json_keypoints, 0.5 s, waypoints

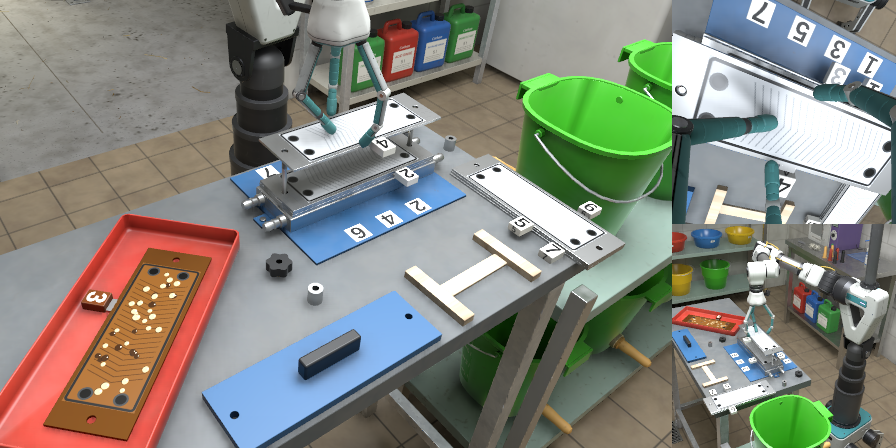R 462 -244 123, 1 10 -99, 27 96 10, 59, tips 0 -14 194, 46 11 199, -46 11 199. Base. Camera 987 -841 587, -51 58 -63, 72 69 7
{"arm": {"points": [460.6, -257.0, 241.8, 451.5, -282.4, 118.4, 472.7, -206.5, 126.6], "thumb": [0.0, -13.7, 194.0], "index": [46.2, 11.2, 198.8], "middle": [-45.5, 11.0, 199.0]}, "base": [0.0, 0.0, 0.000]}

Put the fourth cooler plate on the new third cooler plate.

{"arm": {"points": [460.4, -256.9, 221.2, 453.4, -274.9, 98.5, 470.5, -213.4, 105.3], "thumb": [0.0, -13.6, 194.0], "index": [8.2, 4.6, 191.5], "middle": [-6.9, 4.4, 191.5]}, "base": [0.1, 0.0, 0.000]}
